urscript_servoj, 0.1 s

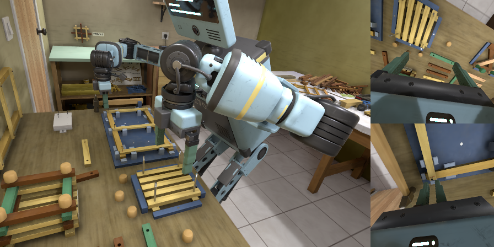R joints 133 59 -96 114 -83 93 -116, 467 -295 72, -4 -3 -100, 17 98 -3, 15. L joints 145 57 -90 100 105 -106 45, 500 329 209, 0 0 -100, 0 100 0, 110. Torso joints 314. Base. Camera 742 682 505, -54 -71 -45, -82 56 11
servoj([2.3240, 1.0325, -1.6836, 1.9892, -1.4547, 1.6150, -2.0161]) # right
rq_move(219) # right
servoj([2.5339, 0.9947, -1.5681, 1.7377, 1.8352, -1.8497, 0.7826]) # left
rq_move(0) # left
set_torso([0.314])
set_base([0.000, 0.000, 0.0000])

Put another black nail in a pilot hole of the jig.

servoj([2.3389, 1.0017, -1.6562, 1.8679, -1.4370, 1.6489, -2.1025]) # right
servoj([2.5335, 0.9937, -1.5683, 1.7369, 1.8350, -1.8496, 0.7827]) # left
set_base([0.000, 0.000, -0.0001])
